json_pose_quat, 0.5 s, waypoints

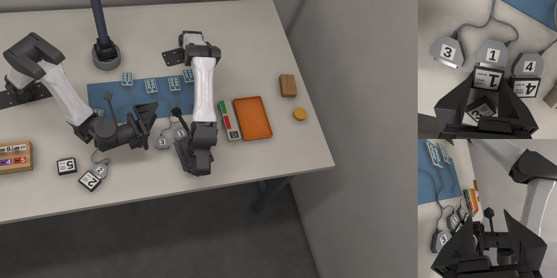R 332 59 944, -7 100 -4, -1 4 100, 66. L 422 143 813, -17 0 -99, -1 100 1, 54. Camera 887 -165 1984, -35 30 -89, 39 91 15
{"right": {"position": [0.332, 0.059, 0.944], "rotation": [0.023, 0.026, -0.720, -0.693], "gripper": 0.066}, "left": {"position": [0.422, 0.143, 0.813], "rotation": [0.084, 0.003, -0.996, -0.003], "gripper": 0.054}}

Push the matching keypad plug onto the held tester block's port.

{"right": {"position": [0.332, 0.058, 0.943], "rotation": [0.019, 0.019, -0.721, -0.692], "gripper": 0.058}, "left": {"position": [0.422, 0.144, 0.814], "rotation": [0.084, 0.003, -0.996, -0.005], "gripper": 0.065}}
